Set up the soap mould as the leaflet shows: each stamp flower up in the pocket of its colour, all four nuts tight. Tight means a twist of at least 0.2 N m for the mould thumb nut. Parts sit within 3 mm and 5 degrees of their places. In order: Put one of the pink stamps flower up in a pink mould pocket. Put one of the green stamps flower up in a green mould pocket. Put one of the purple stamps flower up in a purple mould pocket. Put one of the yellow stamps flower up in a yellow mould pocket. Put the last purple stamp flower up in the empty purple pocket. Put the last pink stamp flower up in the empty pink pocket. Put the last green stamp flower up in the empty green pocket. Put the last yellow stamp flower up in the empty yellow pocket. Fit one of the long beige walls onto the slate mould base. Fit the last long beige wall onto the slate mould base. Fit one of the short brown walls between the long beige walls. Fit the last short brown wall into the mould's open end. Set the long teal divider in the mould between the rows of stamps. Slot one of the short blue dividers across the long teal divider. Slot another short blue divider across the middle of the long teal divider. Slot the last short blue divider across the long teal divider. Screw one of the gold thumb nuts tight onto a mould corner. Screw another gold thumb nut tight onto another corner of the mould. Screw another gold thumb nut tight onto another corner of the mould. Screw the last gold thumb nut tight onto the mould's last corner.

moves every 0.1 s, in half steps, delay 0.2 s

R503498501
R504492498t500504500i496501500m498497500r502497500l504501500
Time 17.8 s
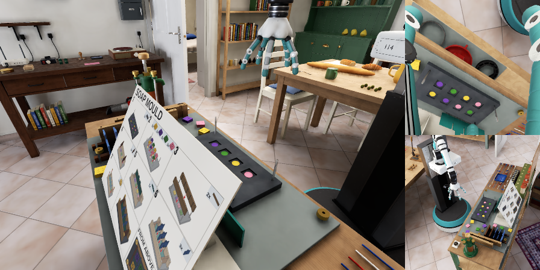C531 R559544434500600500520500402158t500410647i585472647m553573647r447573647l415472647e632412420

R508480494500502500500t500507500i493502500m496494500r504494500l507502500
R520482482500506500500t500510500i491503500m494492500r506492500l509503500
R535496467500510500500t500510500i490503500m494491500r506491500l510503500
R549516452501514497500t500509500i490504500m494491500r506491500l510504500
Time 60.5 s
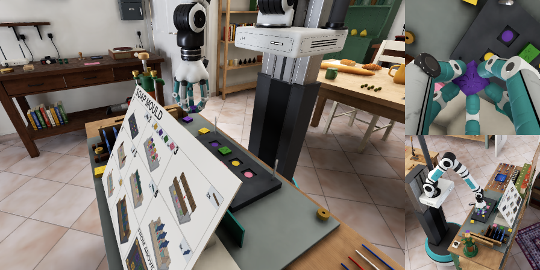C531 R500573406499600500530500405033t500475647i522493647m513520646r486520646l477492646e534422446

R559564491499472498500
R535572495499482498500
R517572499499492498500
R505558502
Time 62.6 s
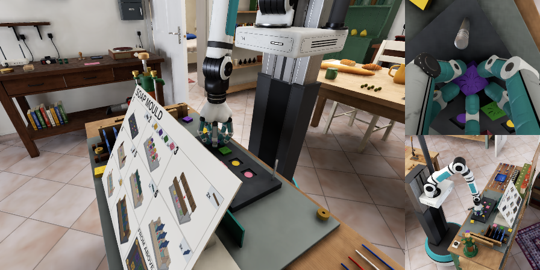C531 R512601404501600500548500412033t500475647i522493647m514519646r486520646l477492646e529441428

hold
Rt500506498i492502497m499494498r501494498l507502497
Rt500500501i500500501m499500500r500499500l500500501
Rt500499500i501500500m500501500r500501500l499500500
Rm501501500r499501500
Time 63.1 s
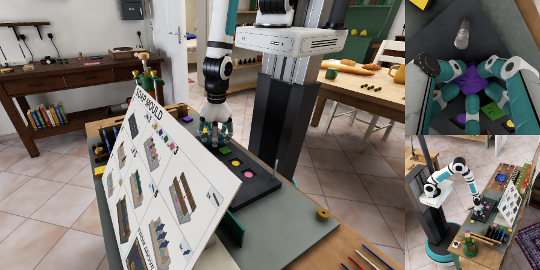C531 R512601404501600500548500412034t500474647i522493647m514520647r485520646l476492647e529441428

Rt500500499i500500499l499500499
Rt500499499i501499499m501501499r499501499
Rt500495500i505498500m504504500r496504500l495498500
Rt500495500i507497500r496504500
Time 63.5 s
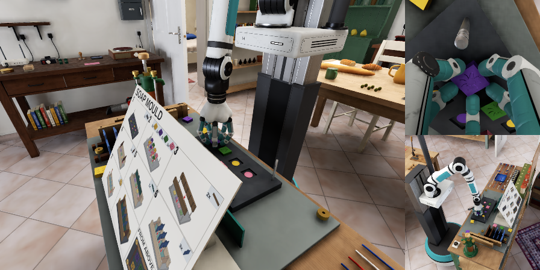C531 R512601404501600500548500412037t500473647i524492647m514521647r485522646l475492646e529441428

Rt500497500i505498500r497503500
Ri503499500r499501500l499500500
hold
Rt500501500
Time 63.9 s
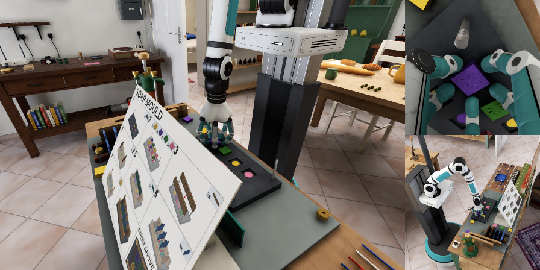C531 R512601404501600500548500412046t500469647i530490647m518525647r481525646l470490647e529441428

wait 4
R501482502t500504500i496502500m498497500r502498500l503501500
R499462503t500507500i493503500m496494500r504495500l507502500
R499436503t500510500i490504500m494491500r506492500l509503500
R501418506t500511500i489504500m493490500r507491500l511504500
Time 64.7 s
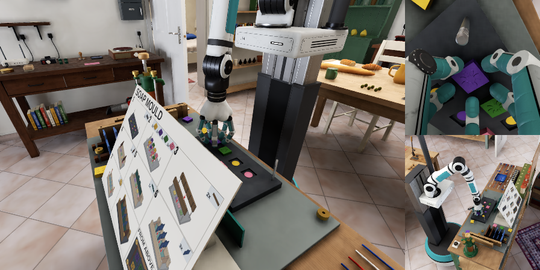C531 R511595404501600500548500412038t500474647i526492647m516522647r483523646l474492647e530437430

R496416520500498500500i489503500m493491500r507490500l511504500
R490430535500496500500t500506500i494502500m496495500r503496500l505502500
R481454555500492500500t500504499i495501499m497496499r503496499l505501499
R474478575500490500500t500504498i495502497m497496497r502497498l505501498
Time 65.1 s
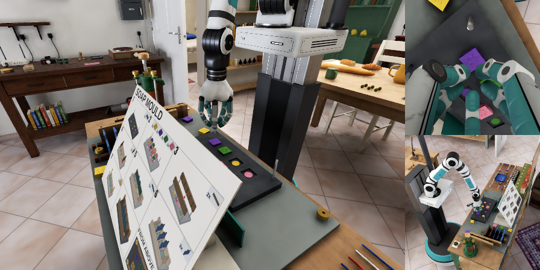C531 R510580408500600500549500413018t500483647i516495648m509513647r490514647l484495647e535424440

R469506588500488500500t500506497i490503495m494492495r505493496l509503495
R468528591501486502500t500500501i499500500m500499500r501498500l501500500
R475544571501490502500t500501500i498501499m499498499r501499499l502501499
R486554546501494502500i498501499r501499500
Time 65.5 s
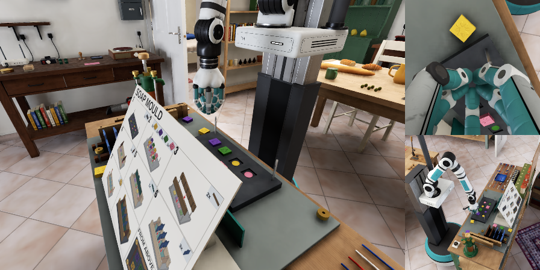C531 R504581425500600500557500418008t500488645i511496645m506509645r492510645l489496645e530422449

R495552522t500499500i502500501m501502501r500500501l499500501
R499540507
R501520502500500500500t500499501
hold
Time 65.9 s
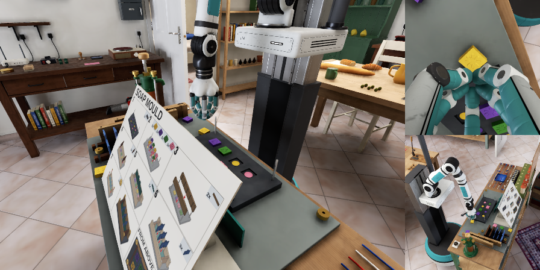C531 R502592431500600500559500420011t500486646i512496646m507511646r492511646l487496646e521430447

hold
hold
R501516502
R503532501
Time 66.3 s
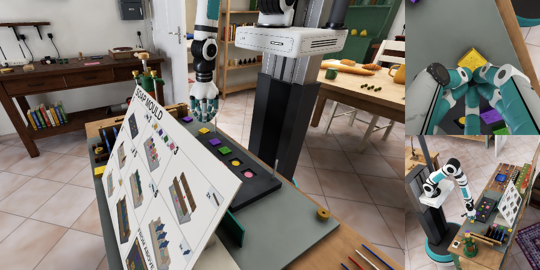C531 R502593431500600500559500420012t500486647i513496647m508511646r492511647l487496646e521431446

R503542501
R503542501
R503528501
R501512502
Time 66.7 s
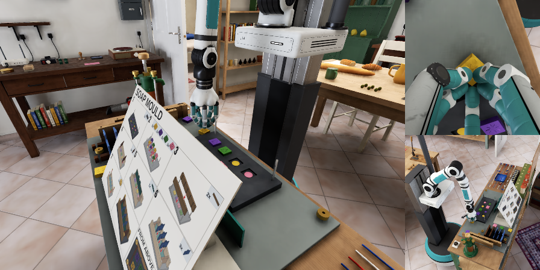C531 R502602431500600500559500420012t500486647i513496647m508511646r492511647l487496646e516438442

R502504504
hold
R501500502
Ri500499500
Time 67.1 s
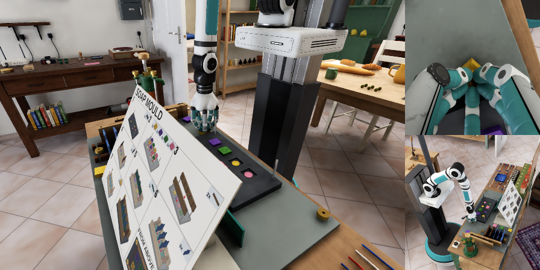C531 R502603431500600500559500420012t500486647i513496647m508511646r492511647l487496646e515440441

hold
R501502502
R499502503r500501500
R494502507t500499500
R485502511
R476502515
R471502519i501500501l499499501
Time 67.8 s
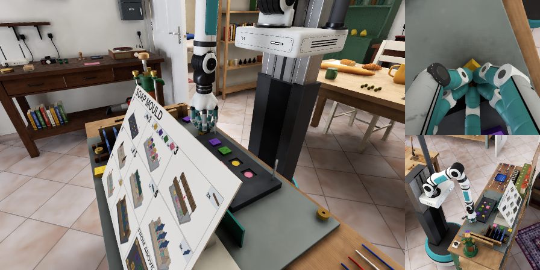C531 R501603432500600500560500420012t500487646i513496646m508511646r492511646l487496646e514440442

R475502518m501500501
R482502513r499500501
R491496509t500499501i502499501
R496486506i502498501l498499501
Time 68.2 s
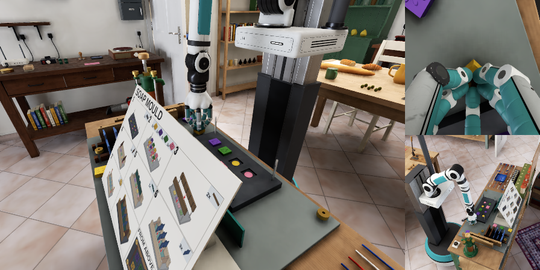C531 R496603434500600500560500420012t500486646i513497647m508511647r492512647l487496647e512440446

R499472503i501499500l499500500
R501464502t500501500
R502474504i499500499m500500499l500500499
hold
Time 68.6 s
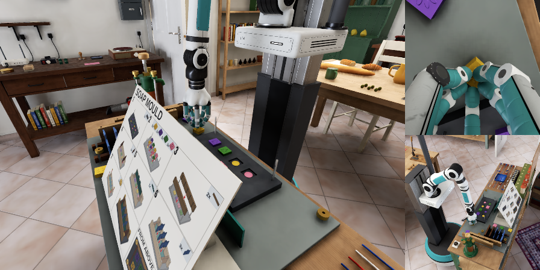C531 R495597435500600500560500420013t500486647i514495647m509512647r491512647l486496647e514436448

hold
hold
R501496502t500497499i503499500m502503500r499502499l497499500
R501492502t500493499i506498500m504505500r497505499l494498500
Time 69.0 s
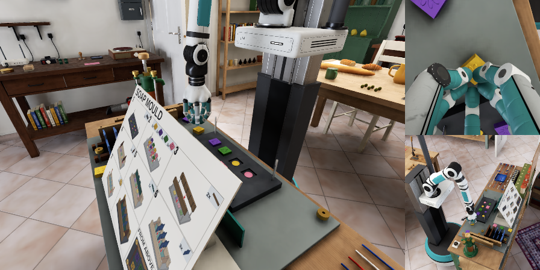C531 R495597435500600500559500420013t500486647i513495646m509512646r491512647l486496646e515435448

R501488502t500490500i510497501m505508501r495508500l491497501
R501486502500502500500t500489501i511497501m506509501r493510501l489496501
R503484501500504500500t500488500i512496500m507510500r492510500l488496500
R502486499500506500500t500489500i511497500m507509500r493509500l489496500
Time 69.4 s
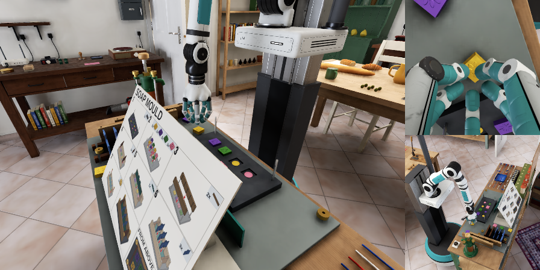C531 R495595435500600500559500419029t500477647i521493647m513518647r487518647l479493647e516433449

R501492497500508500500
R501498497500508500500r497504500
R504500498500508500500
R504502498500508500500
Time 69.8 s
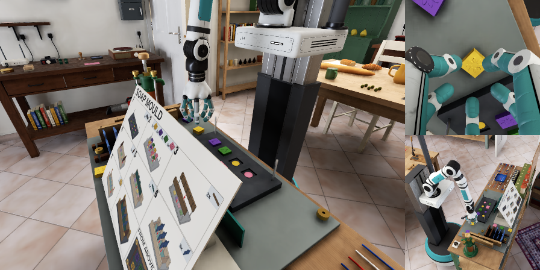C531 R495593434500600500555500416051t500466647i532490647m519527647r481526647l468489647e517432449

R502504499498506501500
R500506500
R502504504500502500500
hold
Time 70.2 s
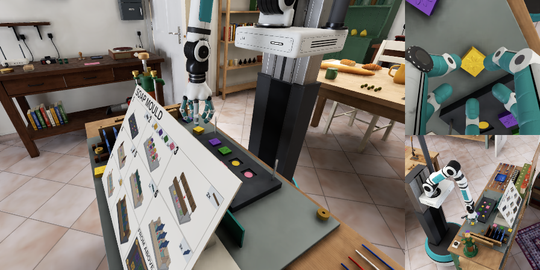C531 R496594433500600500551500414052t500466647i532490647m520527647r480527646l468489647e517433448

R501498502
hold
R501500502
R501512502
R501526502
R501536502
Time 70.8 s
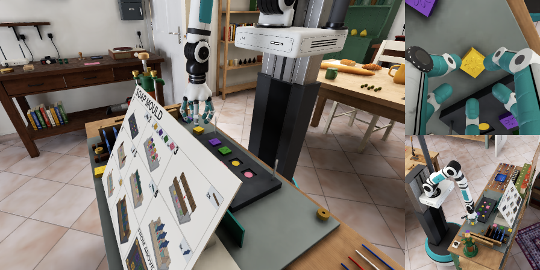C531 R496596433500600500550500414052t500466647i532490647m520527647r480527646l468489647e516434448

R499538503
R501532502
R501520502
R501508502
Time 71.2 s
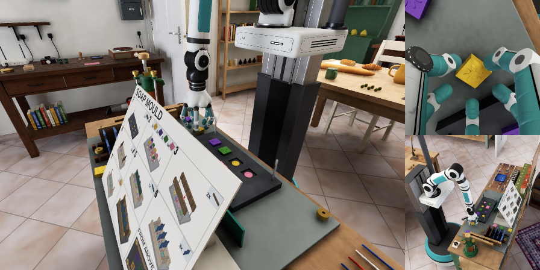C531 R496603433500600500550500414052t500466647i532490647m520527647r480527646l468489647e512441445

hold
hold
Rt500502500i498500500m499498500r501499500l502501500
Rt500505500i495502500m497496500r503496500l505502500
Rt500509500i491503500m495493500r505493500l508503500
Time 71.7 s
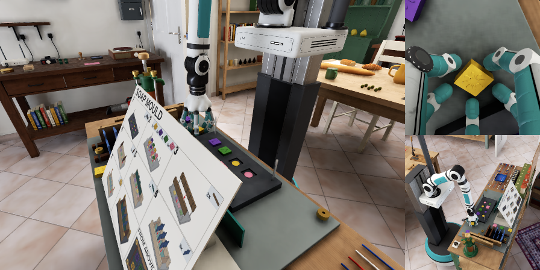C531 R496605433500600500550500414052t500466647i532490647m520527647r480527646l468489647e511442444

Rt500511500i489503500m493491500r506491500l510503500
Rt500504499i498500499m498498499r502497499l503501499
Rt500503498i494502497m496495497r503496497l506502497
Rt500506496i489503494m494492495r506492495l510503495
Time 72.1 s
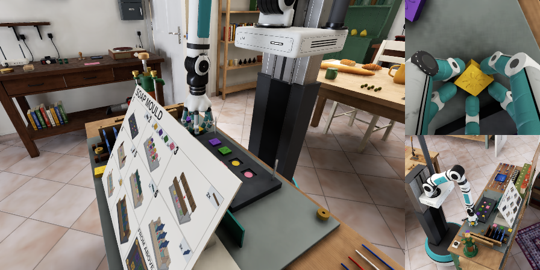C531 R496605433500600500550500414035t500475647i525492648m515520647r484521647l475492647e511442444

Rt500508496i486504493m493490494r508490494l512504494
Rl511503495
Ri487504494r507492496
Rr507493496
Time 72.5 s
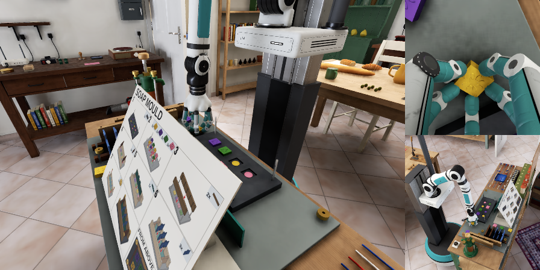C531 R496605433500600500550500414032t500476645i524492646m514519645r485519645l477493645e511442444

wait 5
R501482502m495491496l511501496
R501464502
R504442498500496500500
R506426493500492500500
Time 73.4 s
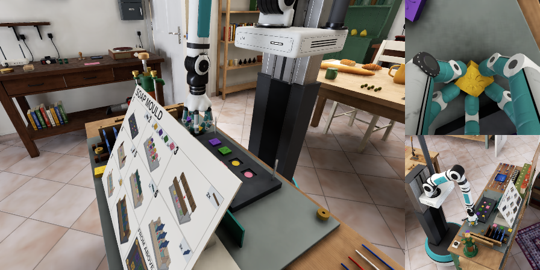C531 R496601433500600500550500414032t500476645i524492646m514519645r485519645l477493646e513439445

R513416479500484500500
R522416466500474500500
R530430449500464500500
R538448437500456500500
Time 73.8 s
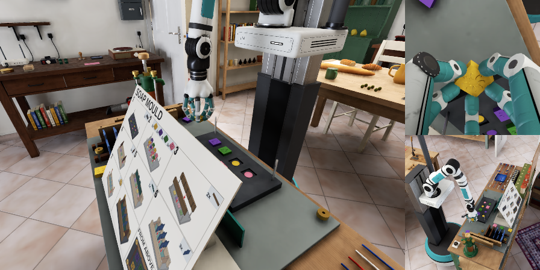C531 R498586429499600500558500419032t500476645i524492646m514519646r485519645l477493646e525425450

R543468426500452500500
R547484420500448500500t500508497r508494496l511501495
R549496414500446500500
R549506414500446500500
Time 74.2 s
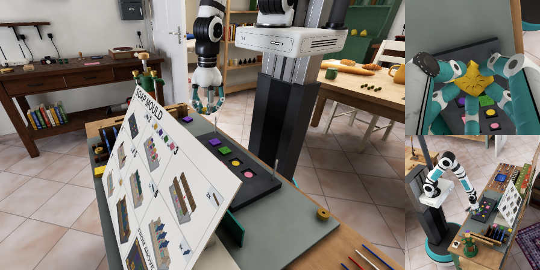C531 R506577414498600500582501443032t500476645i524492646m514519646r485519645l477493646e536421445

R550514416500444500500
R550522416500444500500i486504493m495491495l511500495
R546532418500448500500
R544540423500450500500
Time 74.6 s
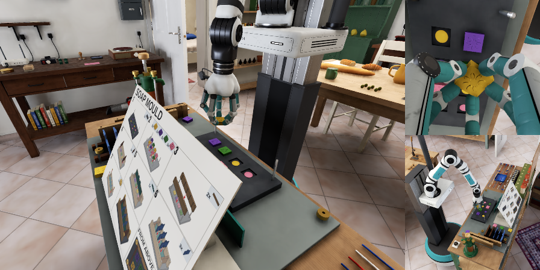C531 R518580393498600501599502487032t500476646i524492646m514519646r485520645l477493646e542426434

R537548440499456498500
R526550460499468498500
R513546479498482501500
R505534491
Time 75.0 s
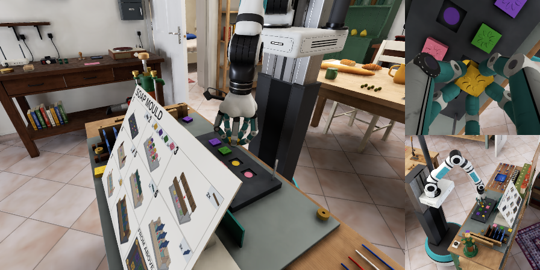C531 R526589380498600501598502517032t500476646i524492646m514519646r485520645l477493646e545437422

R502518499
R501504502
hold
hold
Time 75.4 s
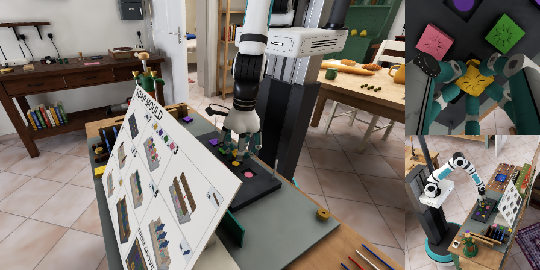C531 R527595377497600500597502523032t500476646i524492646m514519646r485520645l477493646e545441419

R501508502
R501518502
R500520504t500508496r507495497l510499496
R499516503
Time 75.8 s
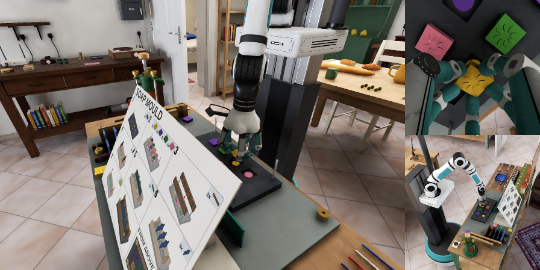C531 R527598377498600500597502522032t500476646i524492646m514519646r486520645l477493646e544442418

R501512502
R501506502
R501504502
hold
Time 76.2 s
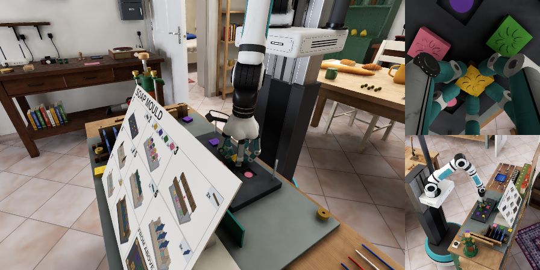C531 R527601377498600500597502522032t500476646i524492646m514519646r485520645l477493646e544445416

R501500502
hold
hold
Rt500506497i490504495m497493497r505496497l508499497
Rt500502499i496501499m499498499r502499499l503500499
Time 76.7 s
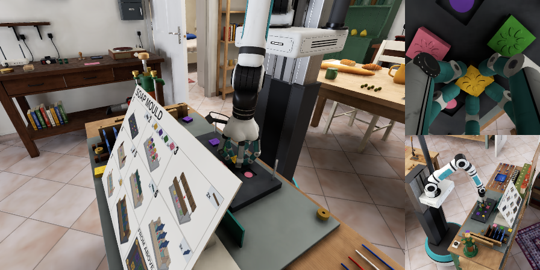C531 R527601377498600500597502522033t500476646i524492646m514519646r485520645l477492646e544445416

Rt500499500i501500500m500501500r500501500l499500500
hold
Rt500499500m500501500r500501500l499499500
Rt500499500i500500499m501500500r499501500l499499500
Rt500497500i502499500m502502500r498503500l497498500
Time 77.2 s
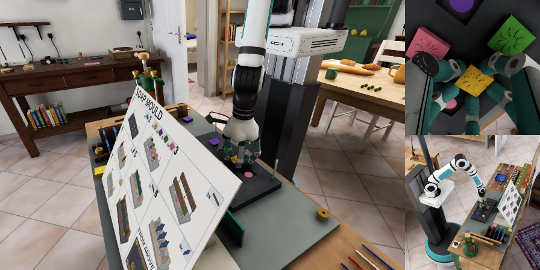C531 R527601377498600500597502522036t500474646i526492646m515521646r484521646l476493646e544445416

Ri503499500
Rr499502500l498499500
Rt500498500m501502500l498499500
Rm501502500l498500500
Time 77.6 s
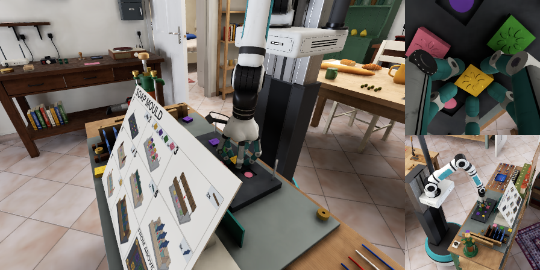C531 R527601377498600500597502522042t500471646i529491646m517523646r483524646l473491646e544445416

Rm501502500r499501500
Rt500499501r499501501
Rl499500501
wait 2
Rr499501500
hold
Rr499502501
R499496503t500502500i499500501r501500501l502500500
R500482504t500506500i495501501m497497501r503496501l506502500
R502464504t500509500i492503500m495494501r505493500l509503500
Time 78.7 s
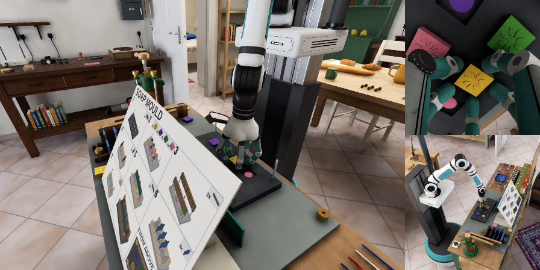C531 R527601377498600500597502522045t500470647i529491647m518524646r482525647l471491647e544445416

R498438505500504500500t500511499i490504499m494491500r507491499l511503499
R495422513501508502500t500511499i489504499m493490499r507490499l511504499
R489414529502522505500t500505500i494502500m496495500r503495500l506502500
R482416548503536507500t500504500i495501500m497496500r503495500l505502500
